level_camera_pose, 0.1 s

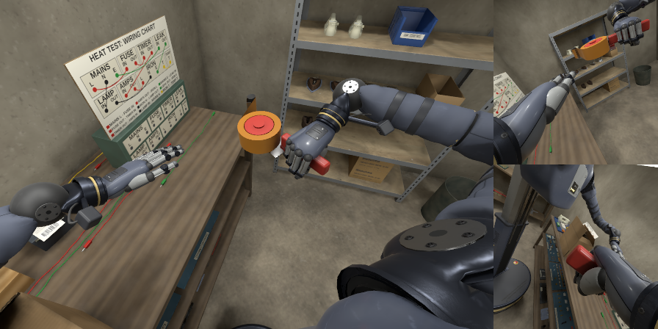R 123 411 325, -24 95 -22, -70 -32 -63, 0, tips 17 58 103, 20 35 75, 5 33 75, -7 25 71, -18 27 73. L -198 435 313, 45 87 21, -40 41 -82, 30, tips 55 -104 75, 27 -143 97, 4 -153 102, -18 -145 97, -40 -123 85. Base. Head -28 48. Camera 781, 0 74 67, 100 0 0
R531603331476595478430468437000t500500500i500500500m500500500r500500500l500500500 L451609328545587521460541418030t500500500i500500500m500500500r500500500l500500500 B500500500 E500500

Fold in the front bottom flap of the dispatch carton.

R531602331475595479430468436000t505522480i499499495m500499498r499500497l503499491 L450609328544587521460541418029 B500500441
